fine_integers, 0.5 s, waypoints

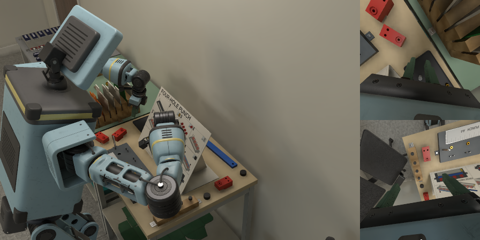R 341 -295 241, 0 0 -100, 1 100 0, 110. L 472 276 91, -17 19 -97, 76 66 -1, 25. Base. Camera -168 -1279 1280, 40 69 -60, 85 -53 -4
34065,-29477,24090,141,31382,11,11000,47183,27568,9146,-12049,-26368,-1459,2469,0,0,0

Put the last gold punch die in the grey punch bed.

34081,-29499,24073,139,31385,8,11000,61772,29661,9876,-17789,-23728,-1840,2469,-7,-8,1
